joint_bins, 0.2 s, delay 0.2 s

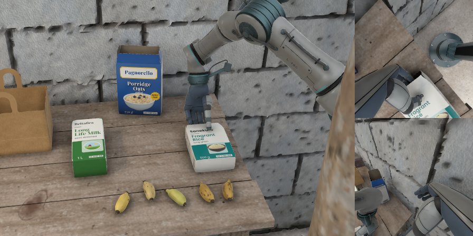R joints 146 43 58 118 79 62 -93, 510 -19 1078, 7 52 -85, 95 -29 -10, 93, tips 15 -10 122, 21 103 119, 4 105 123, -13 105 119, -28 101 98. L joints 126 9 20 85 -11 -84 13, 466 205 843, -67 55 -50, -38 31 87, 15, tips 15 -31 122, 21 -71 123, 4 -53 123, -13 -55 120, -28 -65 108. Torso joints 737. Camera -169 1142 1646, 52 -64 -56, -77 -64 2

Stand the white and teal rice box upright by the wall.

128 128 128 128 128 128 128 255 128 128 128 128 128 128 128 128 128 128 128 128 128 128 128 130 128 128 130 128 128 128 0 128 127 127 128 130 127 128 130 128 128 131 127 128 129 128 128
